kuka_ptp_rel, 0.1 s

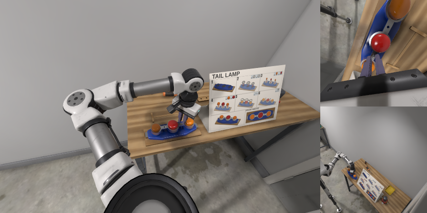R joints -36 96 77 127 78 97 137, 570 -173 90, 0 1 -100, 76 65 1, 12. Torso joints 540. Base. Camera 250 -13 534, 69 -11 -71, -16 -99 0

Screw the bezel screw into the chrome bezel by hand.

PTP_REL {A1 -0.19, A2 1.11, A3 0.58, A4 0.06, A5 -0.41, A6 -1.18, A7 -11.56}
